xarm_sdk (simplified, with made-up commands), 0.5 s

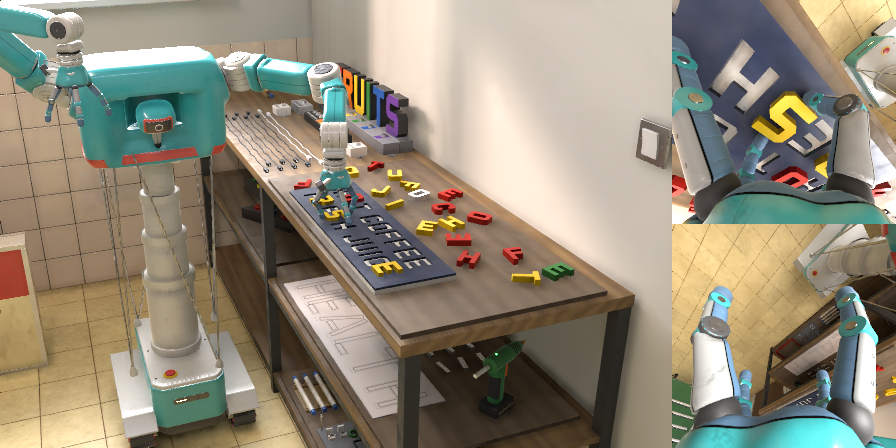R 359 -217 323, 0 0 -100, 0 100 0, 126, tips 0 -73 123, 72 0 123, 0 72 123, -72 0 123. L 573 385 42, 1 0 -100, 0 -100 0, 59, tips 0 36 123, 99 0 106, 0 -37 123, -98 0 107. Base. Camera 2370 -269 844, -86 31 -40, 35 94 -2
right.set_servo_cartesian([359.3, -217.1, 322.9, 180.0, -0.1, -180.0])
right.set_gripper_position(850)
right.move_thumb(0.0, -72.6, 123.2)
right.move_index(72.4, 0.0, 123.3)
right.move_middle(0.0, 72.4, 123.3)
right.move_ring(-72.4, 0.0, 123.3)
left.set_servo_cartesian([573.1, 385.3, 42.2, 179.8, -0.7, -0.1])
left.set_gripper_position(399)
left.move_thumb(0.0, 36.0, 122.7)
left.move_index(98.6, 0.0, 106.2)
left.move_middle(0.0, -36.6, 122.6)
left.move_ring(-98.3, 0.0, 106.5)
base.move(0.0, 0.0, 0.0)

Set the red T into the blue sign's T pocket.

right.set_servo_cartesian([359.1, -217.1, 323.1, 180.0, -0.2, -180.0])
left.set_servo_cartesian([553.4, 400.1, 66.6, 179.8, -0.6, 1.7])
left.set_gripper_position(451)
left.move_thumb(0.0, 39.8, 122.8)
left.move_index(97.1, 0.0, 107.7)
left.move_middle(0.0, -39.4, 122.9)
left.move_ring(-97.3, 0.0, 107.5)
